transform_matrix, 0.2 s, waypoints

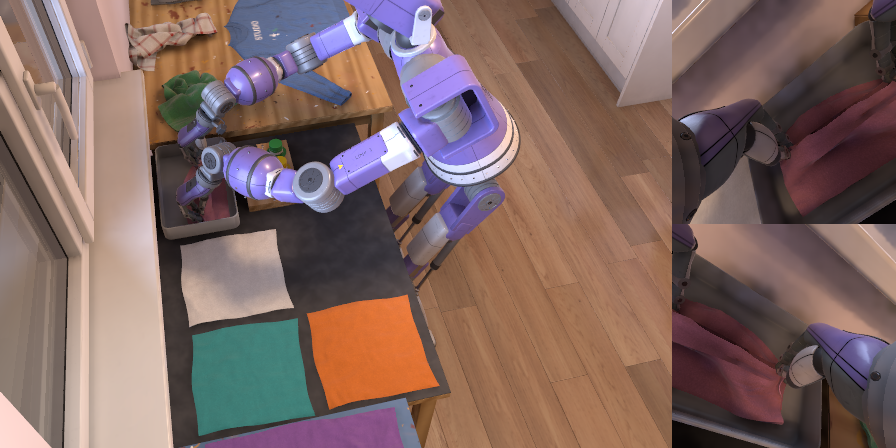R 599 -205 18, -10 2 -99, 99 -11 -10, 0, tips 20 52 120, 22 59 127, 4 44 121, -13 47 122. L 618 -17 16, -10 1 -99, -99 11 10, 0, tips 13 -43 124, 22 -53 126, 4 -52 126, -12 -47 122. Base. Camera 519 1186 1392, -14 -61 -78, -97 23 -1
right matrix: 0.111 0.989 -0.102 0.599 0.994 -0.109 0.017 -0.205 0.006 -0.103 -0.995 0.018; gripper: 0.000; thumb: 0.020 0.052 0.120; index: 0.022 0.059 0.127; middle: 0.004 0.044 0.121; ring: -0.013 0.047 0.122
left matrix: -0.108 -0.989 -0.102 0.618 -0.994 0.107 0.014 -0.017 -0.003 0.103 -0.995 0.016; gripper: 0.000; thumb: 0.013 -0.043 0.124; index: 0.022 -0.053 0.126; middle: 0.004 -0.052 0.126; ring: -0.012 -0.047 0.122
base: 0.000 0.000 0.000

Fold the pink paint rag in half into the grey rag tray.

right matrix: 0.111 0.989 -0.102 0.601 0.994 -0.110 0.017 -0.205 0.005 -0.103 -0.995 0.018; thumb: 0.018 0.055 0.117; index: 0.020 0.047 0.122; middle: 0.004 0.055 0.124; ring: -0.013 0.055 0.122
left matrix: -0.108 -0.989 -0.103 0.622 -0.994 0.107 0.014 -0.017 -0.003 0.103 -0.995 0.016; thumb: 0.017 -0.057 0.117; index: 0.021 -0.047 0.123; middle: 0.004 -0.054 0.124; ring: -0.013 -0.059 0.123
